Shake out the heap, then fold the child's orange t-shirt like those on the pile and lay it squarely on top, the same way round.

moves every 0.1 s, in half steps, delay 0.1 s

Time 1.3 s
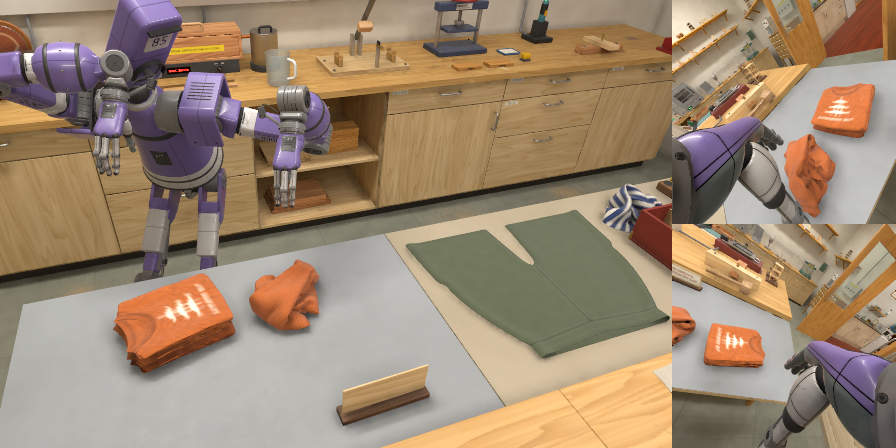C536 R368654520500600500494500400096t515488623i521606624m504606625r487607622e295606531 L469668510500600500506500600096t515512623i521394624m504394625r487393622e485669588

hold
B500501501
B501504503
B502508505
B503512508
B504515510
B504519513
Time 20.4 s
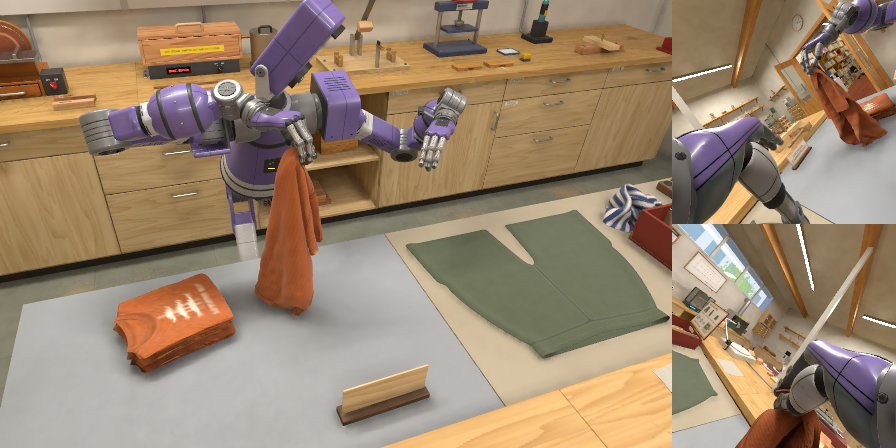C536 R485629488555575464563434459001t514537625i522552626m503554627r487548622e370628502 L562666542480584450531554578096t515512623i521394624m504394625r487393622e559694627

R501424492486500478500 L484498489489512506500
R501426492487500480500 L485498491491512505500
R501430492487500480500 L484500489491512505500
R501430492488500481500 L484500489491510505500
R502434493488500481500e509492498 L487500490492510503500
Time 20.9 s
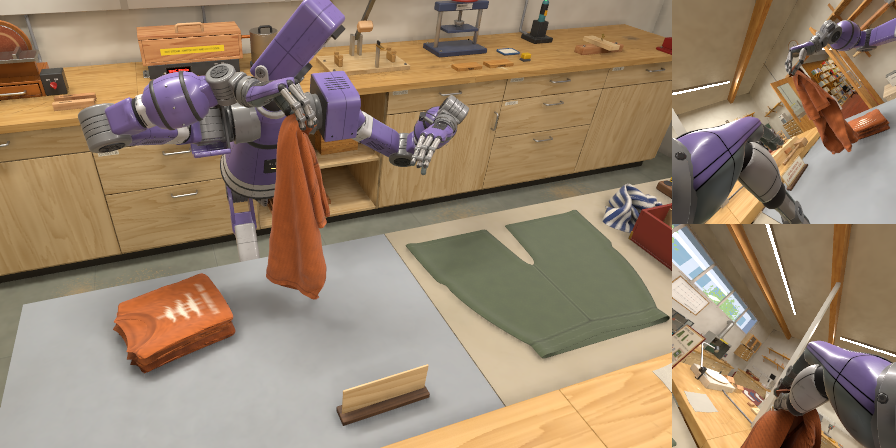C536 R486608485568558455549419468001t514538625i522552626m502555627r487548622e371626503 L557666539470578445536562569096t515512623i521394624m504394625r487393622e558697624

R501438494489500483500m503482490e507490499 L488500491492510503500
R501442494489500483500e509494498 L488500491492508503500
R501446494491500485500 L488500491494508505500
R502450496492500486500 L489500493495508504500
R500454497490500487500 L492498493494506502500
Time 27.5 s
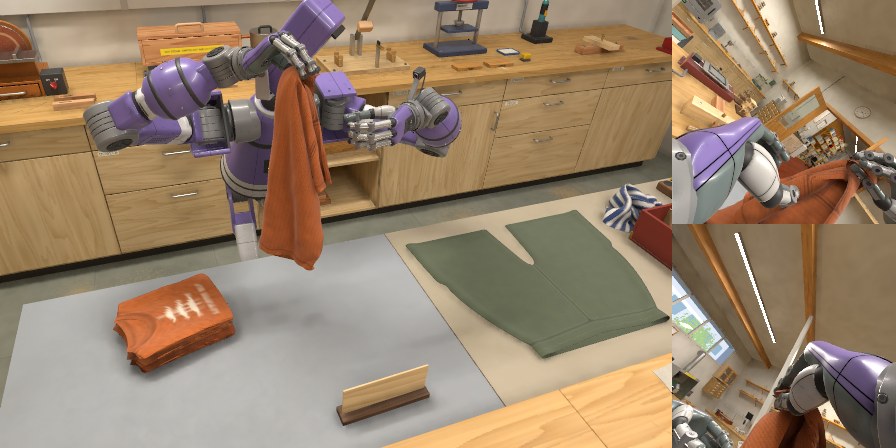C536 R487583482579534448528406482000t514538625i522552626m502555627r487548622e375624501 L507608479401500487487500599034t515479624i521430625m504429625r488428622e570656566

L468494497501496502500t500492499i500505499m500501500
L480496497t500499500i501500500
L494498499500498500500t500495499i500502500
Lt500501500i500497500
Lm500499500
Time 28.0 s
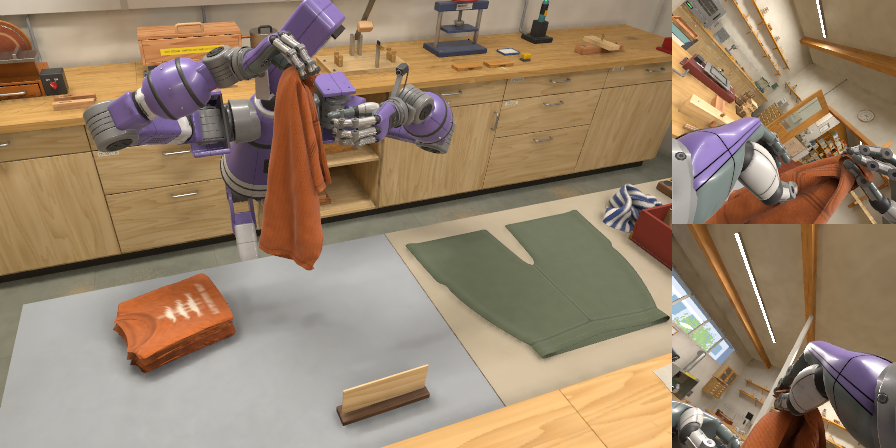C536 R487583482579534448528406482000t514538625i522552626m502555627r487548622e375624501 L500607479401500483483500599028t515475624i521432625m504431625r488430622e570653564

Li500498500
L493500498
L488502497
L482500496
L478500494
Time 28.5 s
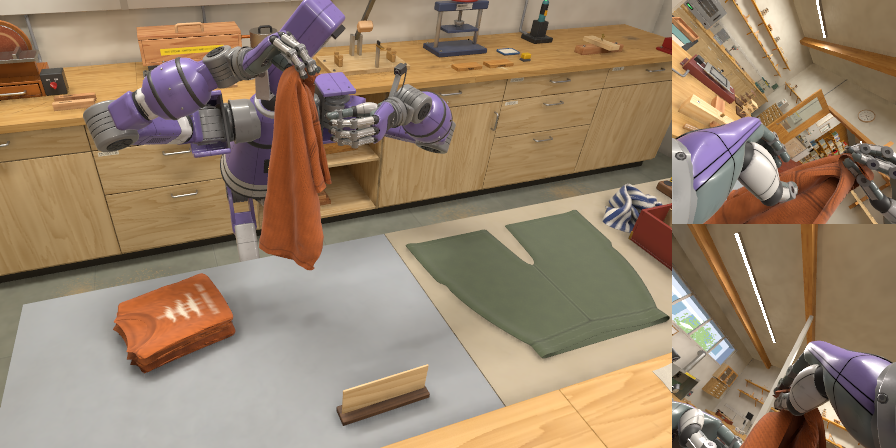C536 R487583482579534448528406482000t514538625i522552626m502555627r487548622e375624501 L499607478401500483483500599030t515475624i521430625m504430625r488430622e570653564

L477500493
L477502493502500499500
L478500494
L478500494
L481500495
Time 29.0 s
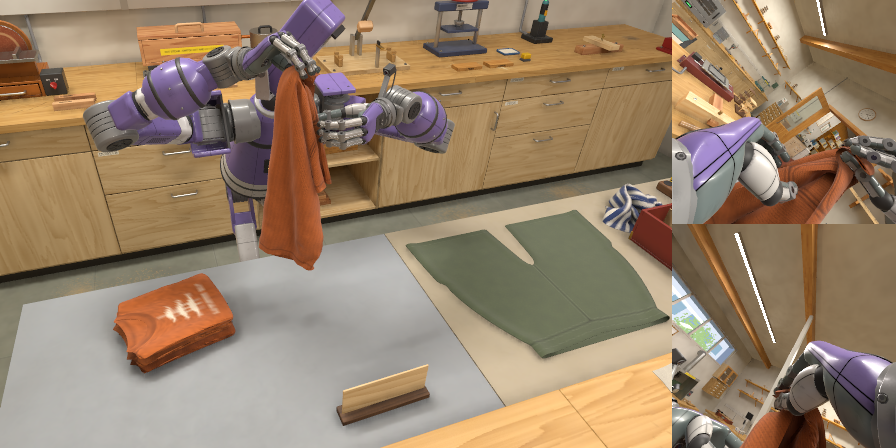C536 R487583482579534448528406482000t514538625i522552626m502555627r487548622e375624501 L493607477401500483483500599030t515475624i521430625m504430625r488430622e568651561

L486500495
L493500498
L497500500
hold
hold
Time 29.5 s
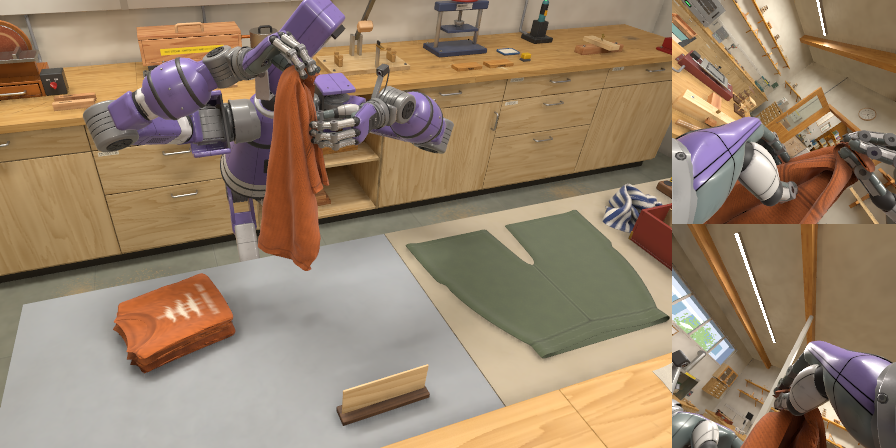C536 R487583482579534448528406482000t514538625i522552626m502555627r487548622e375624501 L489607476401500483483499599030t515475624i521430625m504430625r488430622e567650559

hold
hold
hold
hold
hold
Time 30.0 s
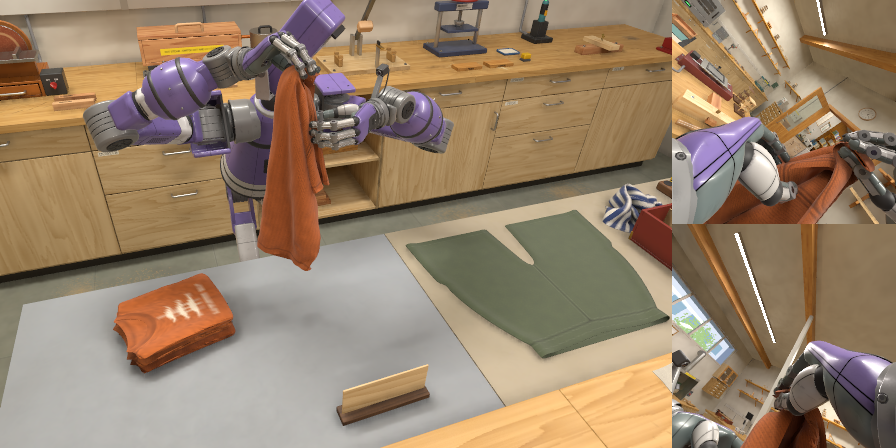C536 R487583482579534448528406482000t514538625i522552626m502555627r487548622e375624501 L489607476401500483483500599030t515475624i521430625m504430625r488430622e567650559

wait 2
L497500500t500496500i500504500m500504500r500505500
L494500499
L493500498i500504500m500504500r500505500
L494500499t500497500i500504500m500504500r500505500
Lt500497500i500504500m500504500r500505500
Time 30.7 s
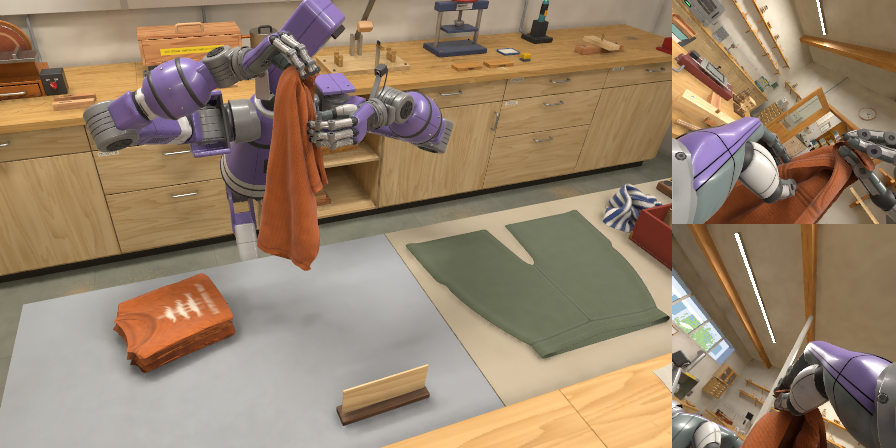C536 R487583482579534448528406482000t514538625i522552626m502555627r487548622e375624501 L488607476401500483483499599021t515471624i521435625m504435625r488436622e567650559

Li500504500m500504500r500505500
Lt500497500i500504500m500504500r500505500
Lt500497500i500504500m500504500r500505500
Lt500497500i500505500m500504500r500505500
Lt500497500i500505500m500504500r500506500
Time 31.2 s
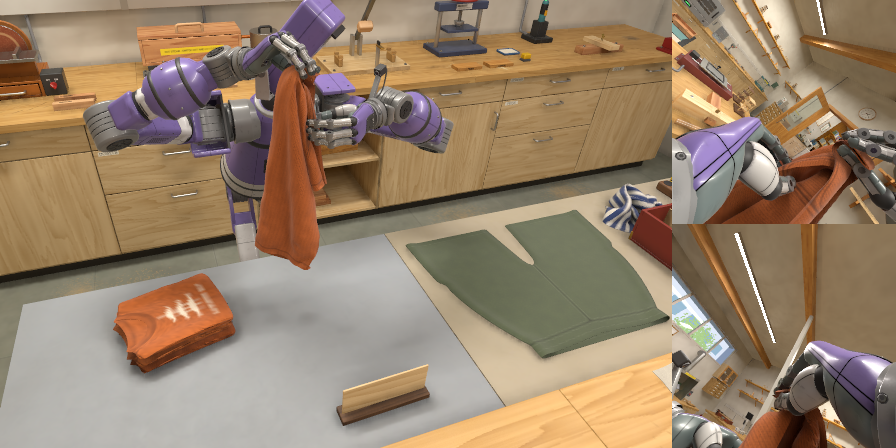C536 R487583482579534448528406482000t514538625i522552626m502555627r487548622e375624501 L488607476401500483483500599010t515467624i521442625m504442625r488444622e567650559

Lt500496500i500505500m500504500r500506500
Li500505500m500505500r500506500
Lt500496500i500505500m500505500r500505500
Lt500496500i500506499m500505500
Lt500495500i500507498m500505500
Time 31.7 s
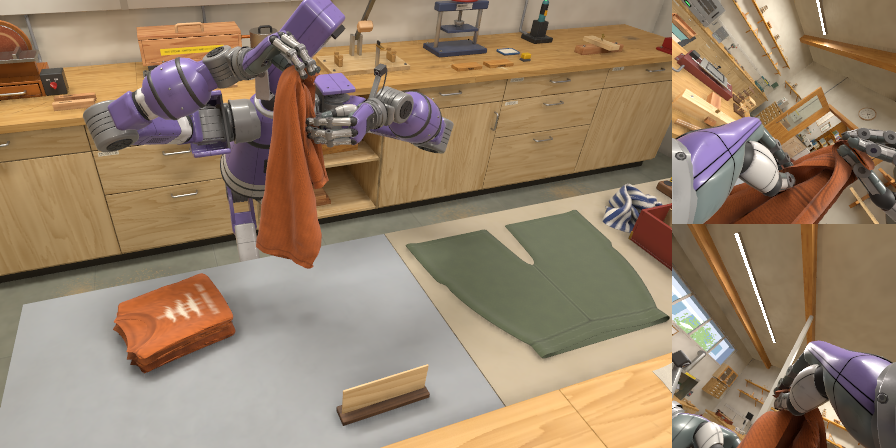C536 R487583482579534448528406482000t514538625i522552626m502555627r487548622e375624501 L488607476401500483483500599002t515464625i521447626m504447625r487452622e567650559

Lt500493499m500506499
Lt501487496i499508497m500504498
Lt503470487i497518493m501509495
Lt506456476i496526487m501513492
Lt506455473i496528485m501514492
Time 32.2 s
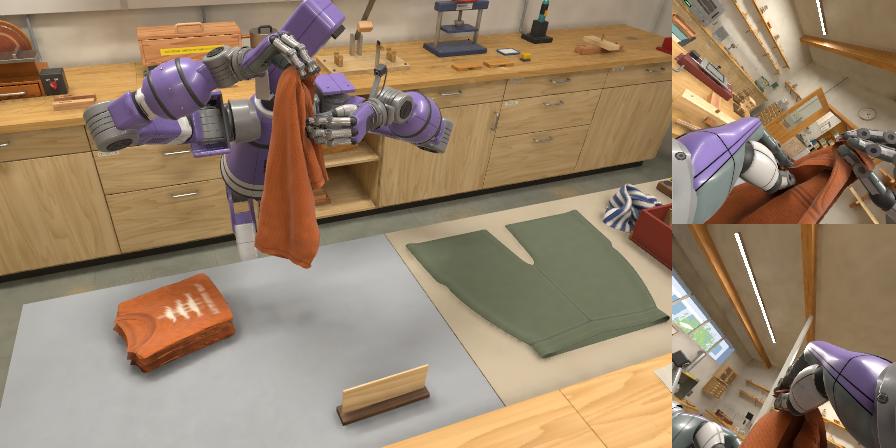C536 R487583482579534448528406482000t514538625i522552626m502555627r487548622e375624501 L488607476401500483483500599000t515463625i522449626m505450626r487453622e567650559

Li496528485
Lt506455473
Lt506454473m501515492
Li496529484
hold
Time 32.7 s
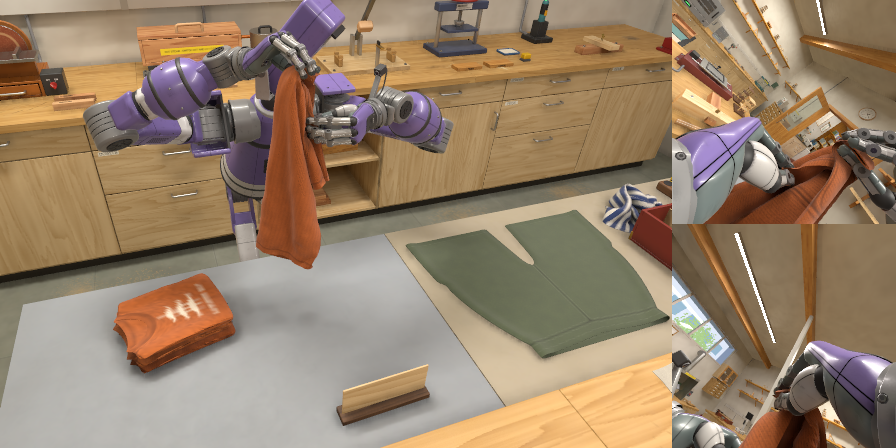C536 R487583482579534448528406482000t514538625i522552626m502555627r487548622e375624501 L488607476401500483483499599000t515463625i521449626m503450626r487453622e567650559

hold
Lt507454473
hold
hold
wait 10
L503498500496498495500e503488508
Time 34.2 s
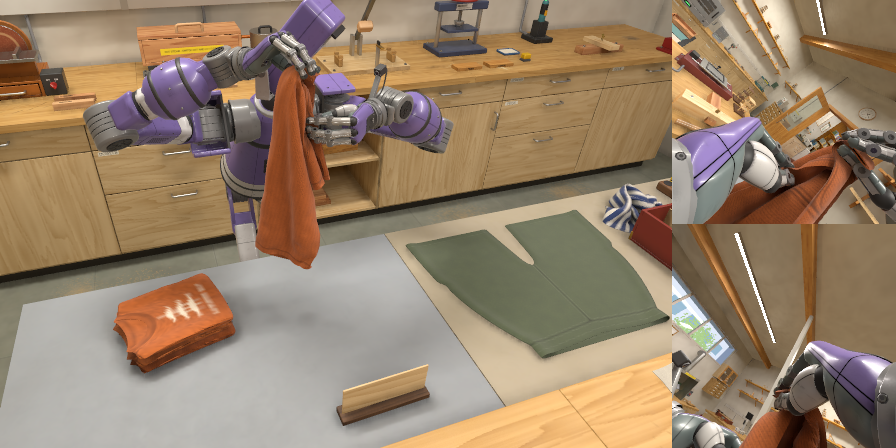C536 R487583482579534448528406482000t514538625i522552626m502555627r487548622e375624501 L488607476401500483483499599000t515463625i522449626m503450626r487453622e567650559

L505494504494498489500e503484508
L506490505492498486500
L508492504492496483500
L508490504491494482500
L508490507490496480500
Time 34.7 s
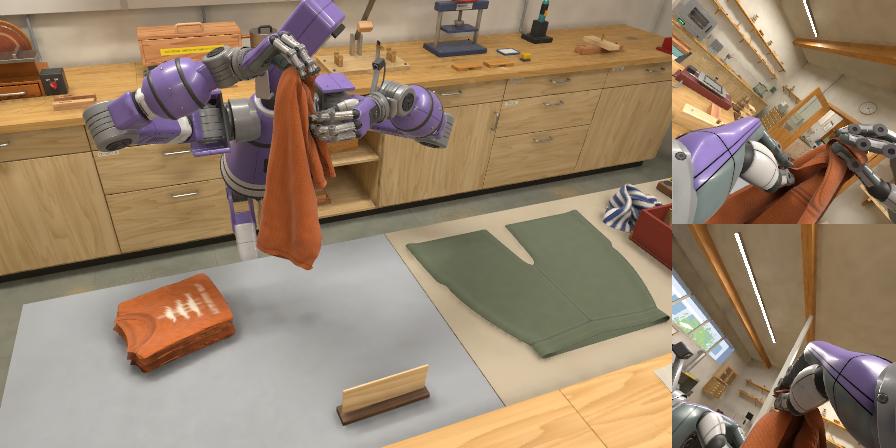C536 R487583482579534448528406482000t514538625i522552626m502555627r487548622e375623501 L490605476403512479480509598000t515462625i522449626m503450626r487453622e567646560

L508488507490496480500
L511486507488494479500
L511488507487494477500
L511488507489494476500
L511486507489494476500
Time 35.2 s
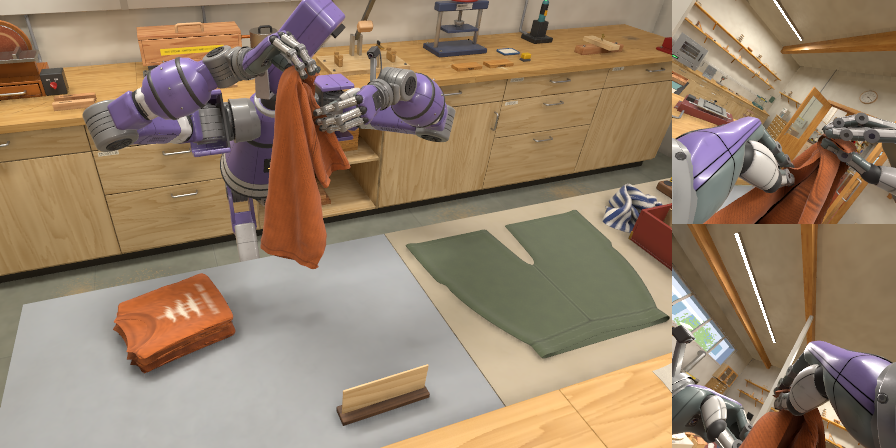C536 R487583482579534448528406482000t514538625i522552626m502555627r487548622e375623501 L492603478407527473479522595000t515462625i522449626m503450626r487453622e568643561

L511486507486494475500
L512486509485494474500
L512484509486494473500
L510486510486492473500
L509486508486494473500
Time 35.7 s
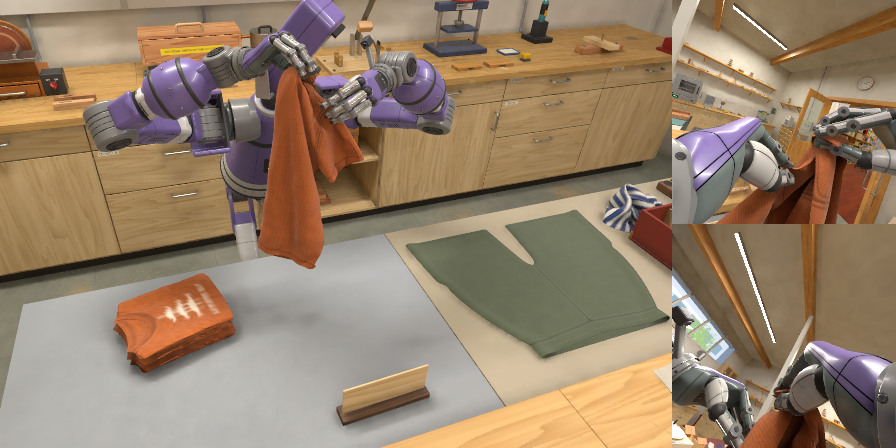C536 R487583482579534448528406482000t514538625i522552626m502555627r487548622e375623501 L496600480419545463481540590000t515462625i522449626m503450626r487453622e568637564

L509486508486494473500
L509486508486494473500
L510488510485492474500
L512488509485494474500
L512486509486494473500
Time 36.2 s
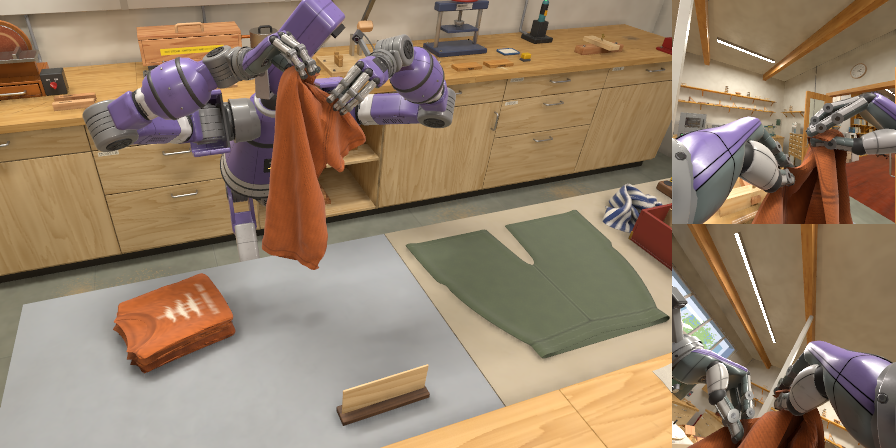C536 R487583482579534448528406482000t514538625i522552626m502555627r487548622e375623501 L500597482435558451488556582000t515462625i522449626m503451626r487453622e568633566

L509486508486494473500
L509488508486494473500e500482513
L509488508486494473500
L510488510486494475500
L509490508487494477500
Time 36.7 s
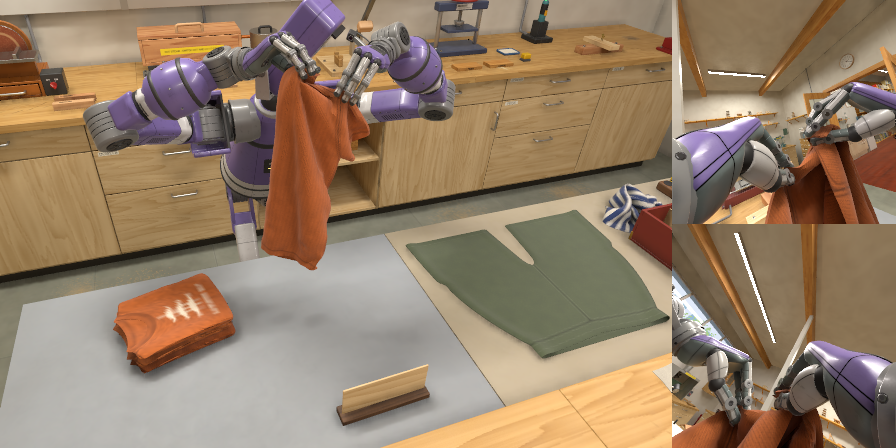C536 R487583482579534448528406482000t514538625i522552626m502555627r487548622e375624501 L503593483453565440499568574000t516462625i522448626m503451626r487453622e568629568

L509492505487494477500
L508490507490494477500
L506490508490494480500
L506492508490496480500
L506494505491496482500
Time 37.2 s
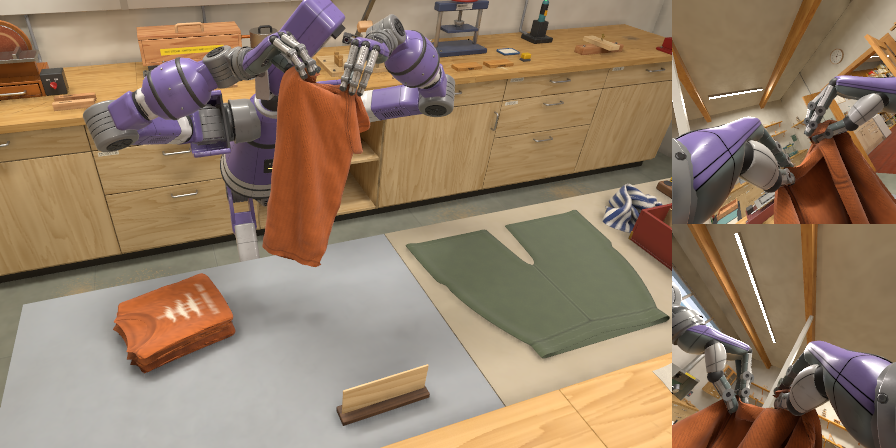C536 R487583482579534448528406482000t514538625i522552626m502555627r487547622e375624501 L506591485469566431510574566000t516462625i522448626m503451626r487453622e568627570

L506494505492496483500
L506494505493496485500
L505494504493498488500
L502496503494498492500
L501500502
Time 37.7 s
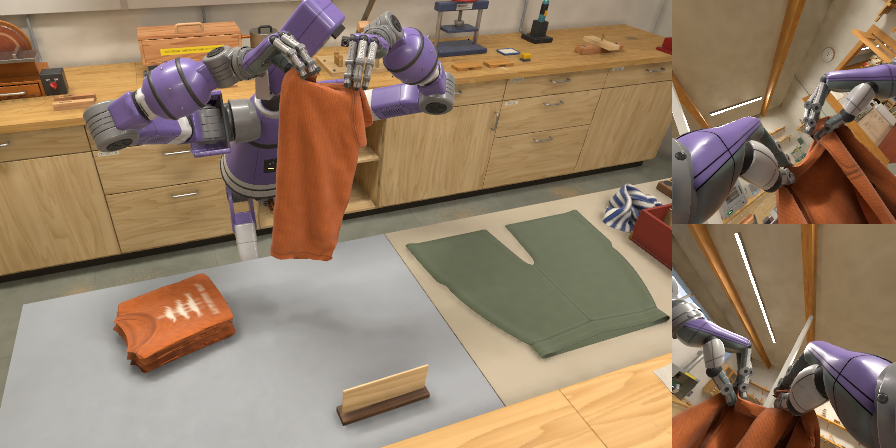C536 R487583482579534448528406482000t514538625i522552626m502555627r487547622e375624501 L507590486480564426517577561000t516462625i522448626m503451626r487453622e568626571

hold
hold
hold
hold
hold
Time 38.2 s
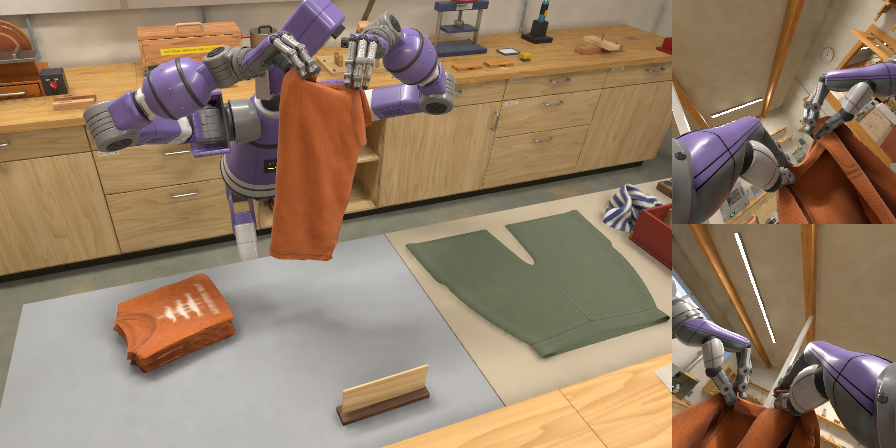C536 R487583482579534448528406482000t514538625i522552626m502555627r487547622e375624501 L507590486480564426517577561000t516462625i522448626m503451626r487453622e568626571

hold
hold
hold
hold
hold
hold
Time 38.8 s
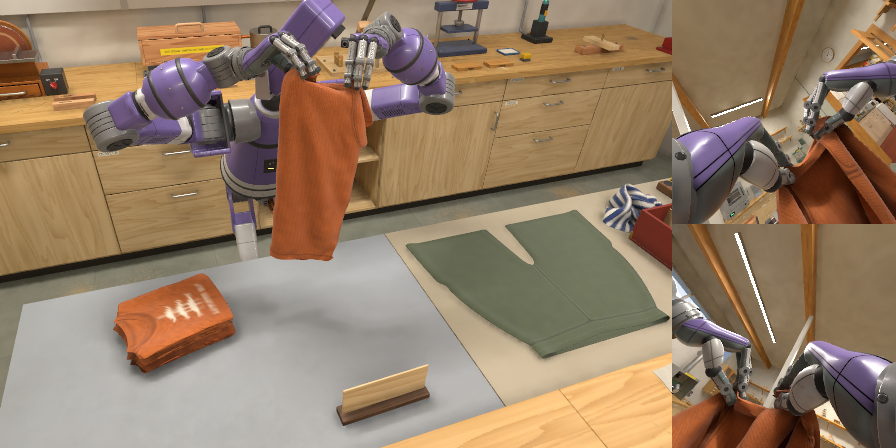C536 R487583482579534448528406482000t514538625i522552626m502555627r487547622e375624501 L507590486480564426517577561000t516462625i522448626m503451626r487453622e568626571

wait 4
Rt507542477i496474487m503486492r500502501
Rt503517492i499497498m502501497r500509501
Rt501486500i499518500m501516499r499528502
Rt500476499i499525499m500520498r500527501
Rt500472500i499525498m500518499r501517499
Rt500484499i500514498m500512499r501509498
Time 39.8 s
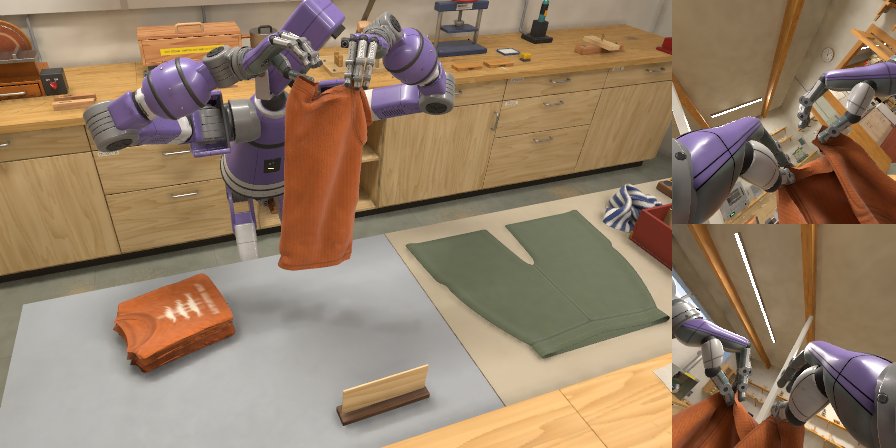C536 R487583482579534448528406482034t515523625i521572626m504572626r487574624e375624501 L508590486480564426517577561000t516462625i522448626m503451626r487453622e568626571

Rt500495500i500504500m500505500
hold
Rt500501500
Rt500501500i500499500
hold
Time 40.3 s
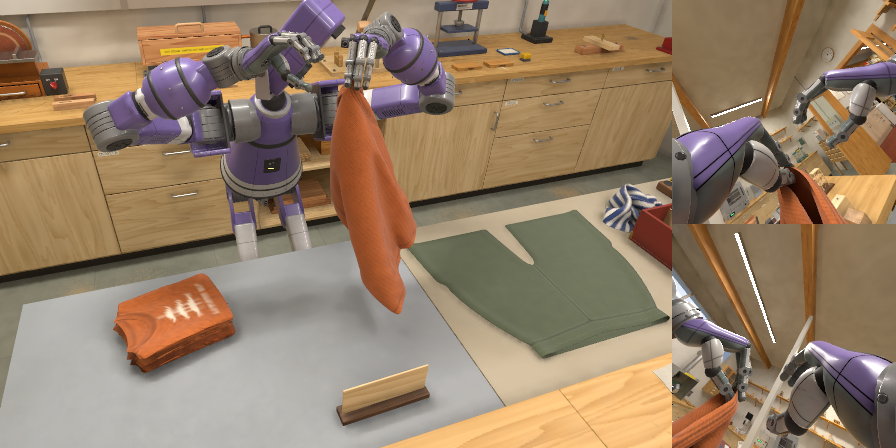C536 R487583482579534448528406482051t515514624i521580626m504579625r488580622e375624501 L508590486480564426517577561000t516462625i522448626m503451626r487453622e568626571

R498500501
hold
R498498501
R497498502 L502500499
hold
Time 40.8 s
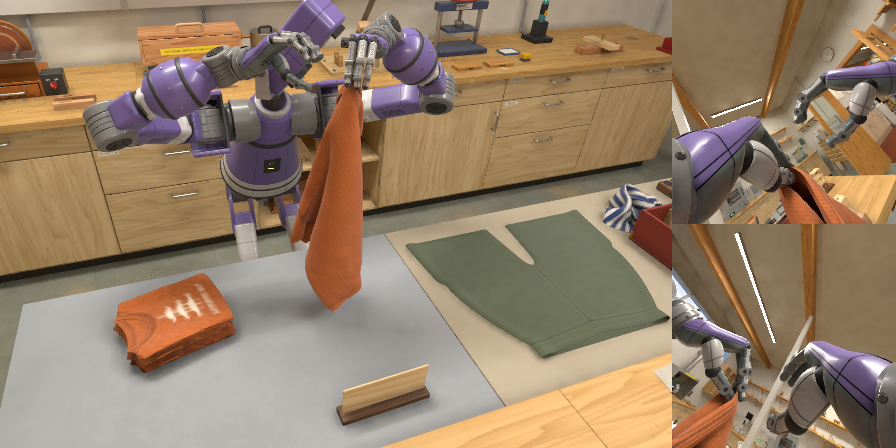C536 R487583483579534448528406482050t515514624i521579625m504579625r488580622e375623502 L508590486480564426517577561000t516462625i522448626m503451626r487453622e568626571

R495498504
R491494507
R484490512 L501498502
R479486519
R474482522 L501496502
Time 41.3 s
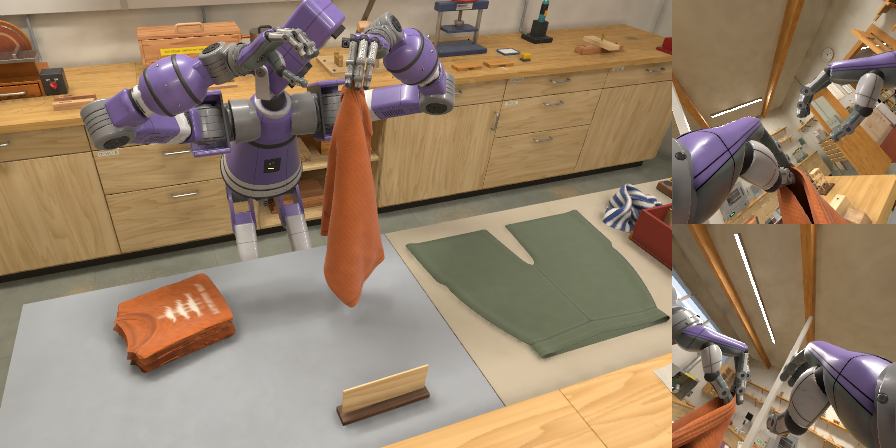C536 R483581485579534448528406482050t515514624i521579625m504579625r488580622e372623503 L508590486480564426517577561000t516462625i522448626m503451626r487453622e568626571

R468480524e483500511
R467482523e483502511 L501498502
R466484518e481502512 L503498500
R468486514504500499500e478500514 L503496500
R469494506509498495500 L502494503500498500500
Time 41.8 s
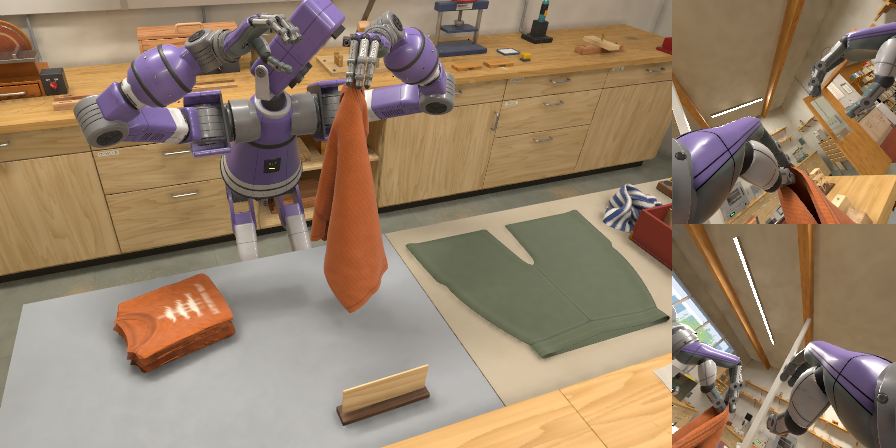C536 R476577490579534448528406481050t515514624i521579625m504579625r488580622e368623506 L508589486480564426517577561000t516462625i522448626m503451626r487453622e568626571

R470502500517498492500 L502496503502496499500
R468512494523498490500 L504496502502496499500
R468520492526496488500 L504496502500494500500
R464528490527496486500 L504494502500494500500
R464534490527496486500 L502494503500494500500
